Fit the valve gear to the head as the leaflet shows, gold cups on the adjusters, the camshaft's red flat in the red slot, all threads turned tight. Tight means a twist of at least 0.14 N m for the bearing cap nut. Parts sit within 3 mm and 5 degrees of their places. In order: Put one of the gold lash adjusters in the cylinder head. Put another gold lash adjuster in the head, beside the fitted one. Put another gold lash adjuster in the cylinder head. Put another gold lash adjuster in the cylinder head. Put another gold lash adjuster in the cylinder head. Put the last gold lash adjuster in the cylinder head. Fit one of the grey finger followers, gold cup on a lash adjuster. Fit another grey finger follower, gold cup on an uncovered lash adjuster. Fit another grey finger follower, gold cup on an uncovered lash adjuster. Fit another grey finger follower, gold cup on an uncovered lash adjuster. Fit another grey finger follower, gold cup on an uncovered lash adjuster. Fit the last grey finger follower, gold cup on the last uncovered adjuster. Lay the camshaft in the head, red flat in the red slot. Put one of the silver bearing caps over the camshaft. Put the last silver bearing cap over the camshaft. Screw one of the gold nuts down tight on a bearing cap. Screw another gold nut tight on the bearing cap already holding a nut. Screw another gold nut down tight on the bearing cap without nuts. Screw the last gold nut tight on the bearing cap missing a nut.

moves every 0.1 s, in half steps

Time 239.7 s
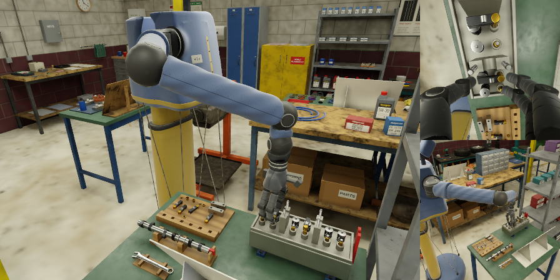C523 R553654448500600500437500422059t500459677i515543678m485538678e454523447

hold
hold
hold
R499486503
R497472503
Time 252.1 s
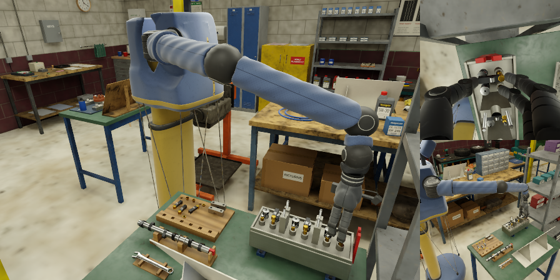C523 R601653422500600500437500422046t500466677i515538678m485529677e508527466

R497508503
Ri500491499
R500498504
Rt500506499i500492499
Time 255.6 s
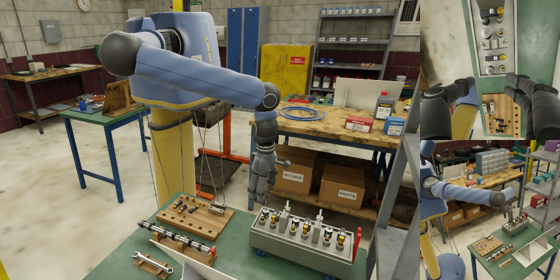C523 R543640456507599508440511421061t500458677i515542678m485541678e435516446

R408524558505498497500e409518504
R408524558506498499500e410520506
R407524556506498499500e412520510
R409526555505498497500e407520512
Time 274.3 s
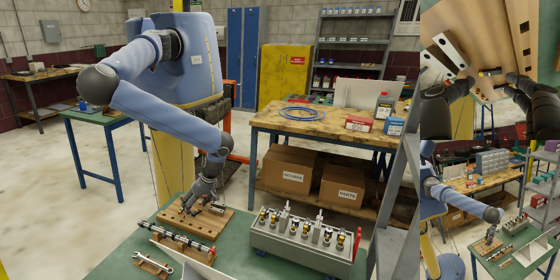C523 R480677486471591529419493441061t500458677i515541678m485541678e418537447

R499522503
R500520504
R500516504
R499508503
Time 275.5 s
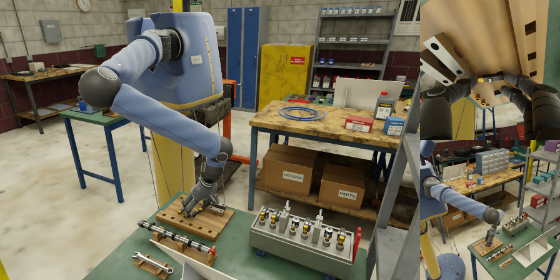C523 R480681487472591529419493442052t500462676i515540678m485533678e419539447

Rt500508498i500493499m500494498
R499504503t500508499m500494499
Rt500507499i500493500
R499504503500500500500i500492500m500497500
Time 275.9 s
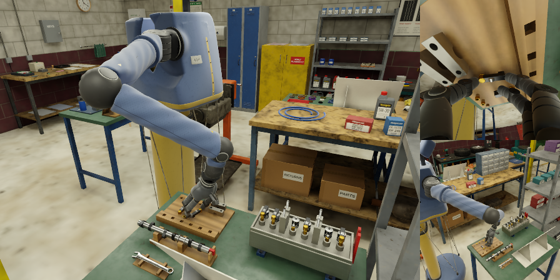C523 R480682487471591529419493442045t500466676i515540678m485527677e419539447

Rt500506499
R499504503
hold
R499502503
R499492503
R501478502t500505499
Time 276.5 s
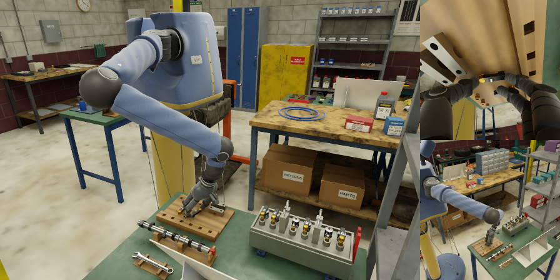C523 R480681486471591529419492442044t500467676i515540678m485526677e419539447

R508456498497506499500t500504499
R515440495494514501500t500503500m500501501
R527444487487526501500i500493499e493476499
R544458480483538501500t500503500e499476498
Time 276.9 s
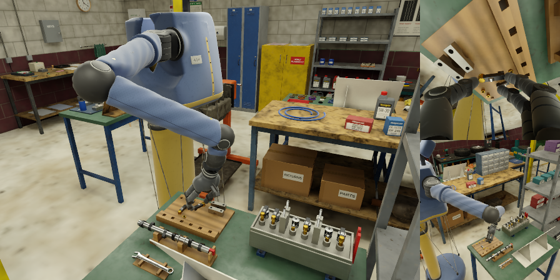C523 R485670484475593526411489456045t500466677i515539678m485527678e416535447

R561462470478552501500t500503499i500495499m500501500
R571460463476564500500t500502499m500502500
R577458458475570498500i500496499
R579456457475574498500t500501500m500502500
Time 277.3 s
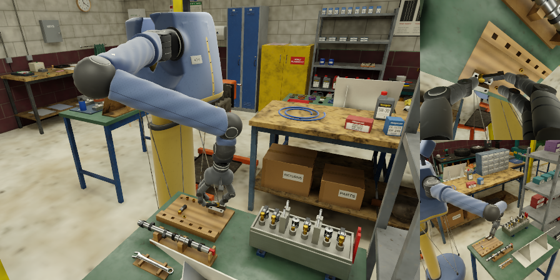C523 R501662475486597519401485505046t500465676i515539678m485528678e417531447

R581454456478576495500t500504499i500495499m500500499e510486498
R581454456479576492500t500506499i500493499m500498499
R581456456482576490500t500508498m500497499
R581456456484578490500i500492499m500497500
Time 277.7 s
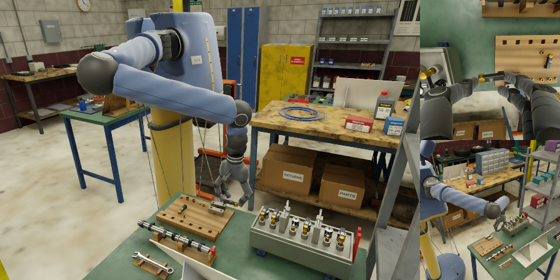C523 R519653465499600509420494560045t500466676i515539678m485527677e420529446

R581456456487578486500
R581456456488578484500t500505499i500492499m500499500e513496499
R581456456492576482500t500504499i500493499m500501500e517496499
R582456458495576480500t500503500i500494499e517500499
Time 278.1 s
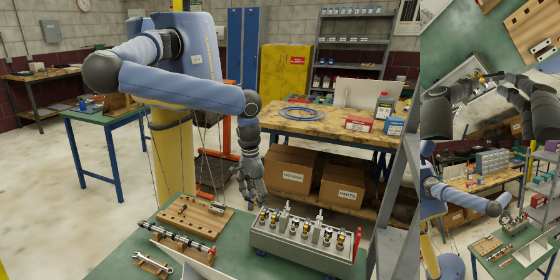C523 R538644454513599499466506594044t500466676i515539678m485526677e424528446

R579458457497576479500t500502500m500502501e517504499
R579458457498576477500i500495499e517506499
R578458460502572475500e517504499
R573464462504566476500m500501500
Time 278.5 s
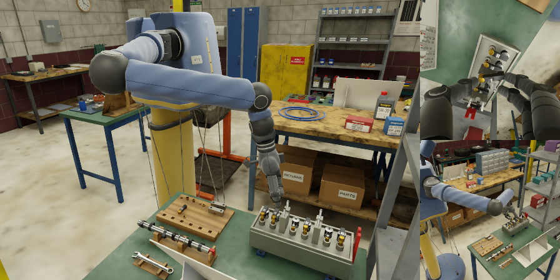C523 R556636444525596489522505597046t500465677i515539678m485528678e429528446

R565478464505560478500t500502499m500501500
R556496470505552478500
R545524477504540480500i500496499m500501500
R533544485502530486500t500504499i500495499m500500499
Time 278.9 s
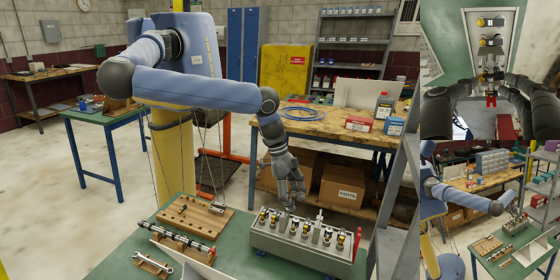C523 R567638437533593483555495583047t500465676i515538678m485528678e433532446

R520558491502520490500t500506499i500494499m500498499
R512560497499510494500t500507499i500493499m500497499e508532503
R503550501t500508499i500492499m500497500
R498534505499500498500
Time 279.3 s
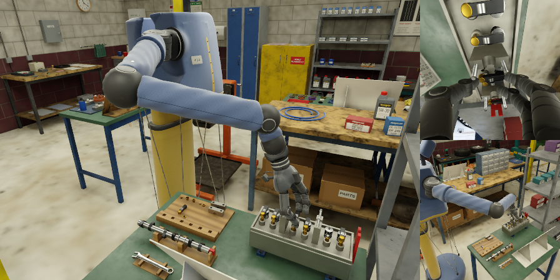C523 R570649436535592481561493579044t500466676i515539678m485526677e436538446

R496518506t500505499i500492499m500499500
Rt500503499i500493499m500501500
Rt500502499i500494499m500503500
Rt500501500i500495499m500503501
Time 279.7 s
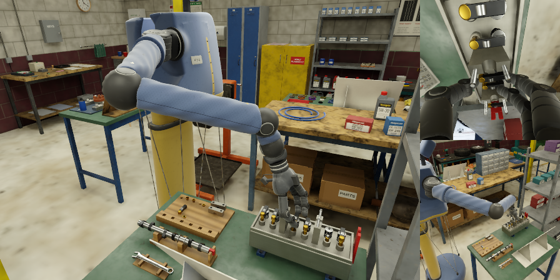C523 R570651436535592481561493579045t500465677i515539678m485527677e436540446

Ri500496499m500503501
Ri500495499m500501500
Rt500504499
R499496503
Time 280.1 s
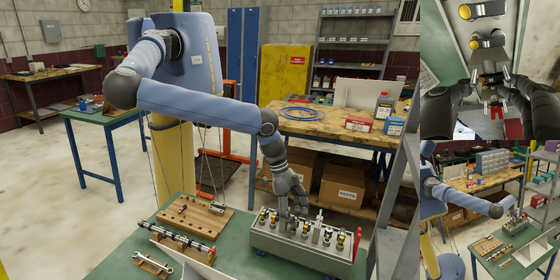C523 R570651436535592481561493579046t500465677i515538678m485528677e436540446

hold
Ri500495499m500499500
Rt500505499
R500494504i500494499
hold
Rt500504499
Ri500495499
Rt500503499m500501500
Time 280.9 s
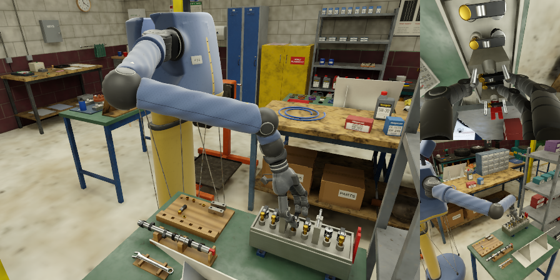C523 R570651436535592481561493579045t500465677i515539678m485527677e435540446

R500500504
R500504504500498500500
R500506504t500504499
R500508504t500506499i500494499m500498500
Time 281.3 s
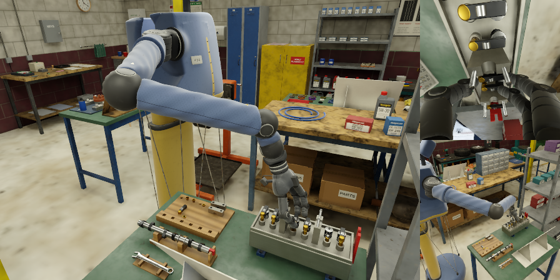C523 R570652437535592482560492579046t500465676i515538678m485528677e436540447

R500506504i500493499
hold
hold
Rt500503499i500495499
Rt500501500i500498500
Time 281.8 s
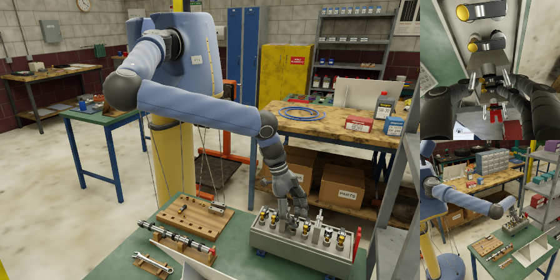C523 R570653437535592482560493579045t500465676i515539678m485526677e436541447

Rt500499500i500501500m500501500
Rt500498500i500502500m500503500
Rt500497500i500503500m500505500
Rt500496500i500504500m500505500
Rt500494500i500505500m500511501
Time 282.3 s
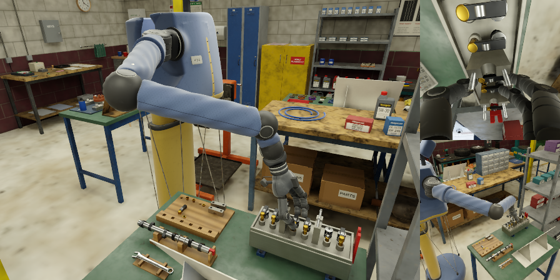C523 R570653437535592482560493579051t500462677i515542678m485530677e436541447

Ri500502500m500510501
Rt500497500i500499500m500509501
Ri500497500
hold
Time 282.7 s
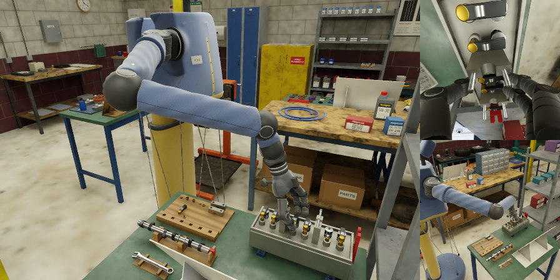C523 R570653437535592482560492579061t500458677i515542678m485540678e436541447

hold
R499484503
R499468503
R495446504
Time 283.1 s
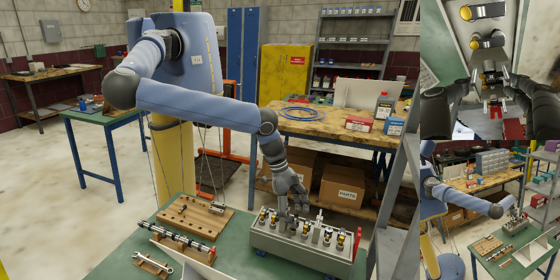C523 R570649437536592482560492579061t500458677i515541678m485541678e435540446

R487430510499500503500e488470497
R471428518498498505500e479462497
R453442528499498507500
R438470533498498510500
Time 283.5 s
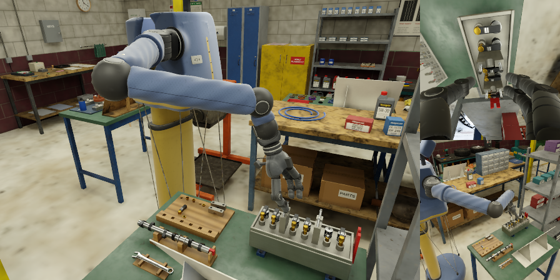C523 R562636441533592481560495580061t500458677i515541678m485541678e430533446

R427498538499498512500
R418516542500498513500
R412522547498496514500e458500504
R406526550498496514500e459498506
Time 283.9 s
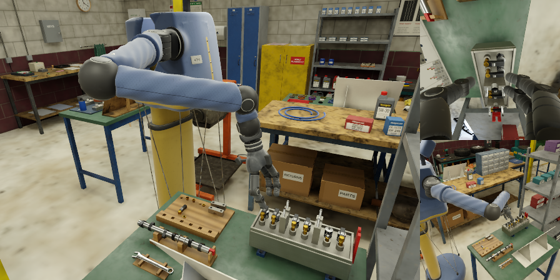C523 R543640449525595480558502582061t500458677i515541678m485541678e420532447

R406526550499496516500e460500505
R405526548499496516500e461504507
R406526550499496516500e461506507
R406528550499496516500e459506506
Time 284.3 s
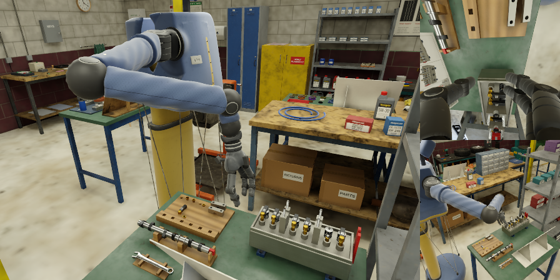C523 R523646459516596479555509583061t500458677i515541678m485541678e411532448

R405526548499498516500
R405526548500498515500
R408526549500496515500
R406526550499496516500
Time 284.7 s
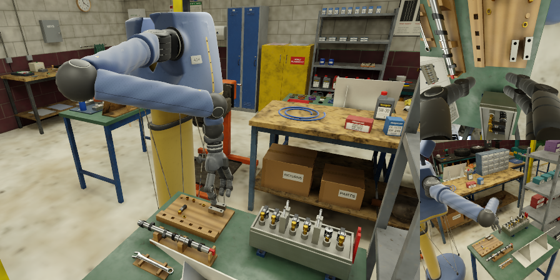C523 R502652468506597478551516585061t500458677i515541678m485541678e403534450

R406526550499496516500e468504508
R406526550500498515500e471498509
R410526548500498515500e476490505
R407526547499496516500e478496506
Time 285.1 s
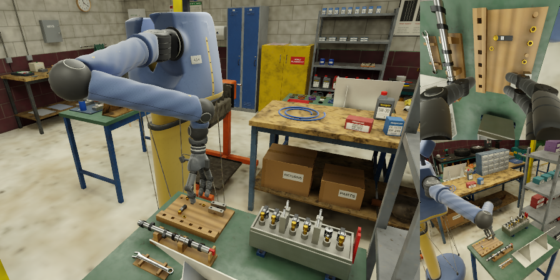C523 R481658478497597478547521586061t500458677i515541678m485541678e397534451

R409524546499496516500e472506506
R417524545500498513500e474514510
R433526535501498511500e477510508
R456538525500498509500
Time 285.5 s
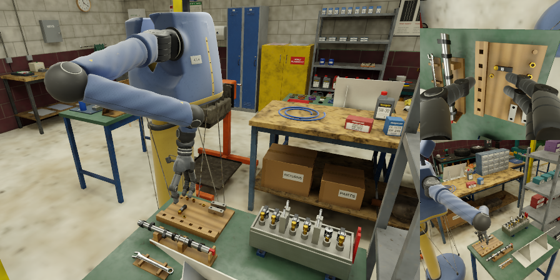C523 R464664486489597477543526587061t500458677i515541678m485541678e393536453

R477546513
R492542506
R498528505
R500514504
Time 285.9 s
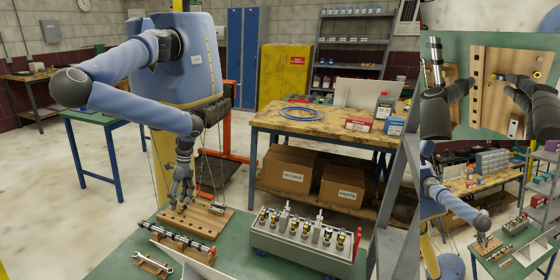C523 R462673487487596477543527586061t500458677i515541678m485541678e395540452

hold
hold
hold
hold
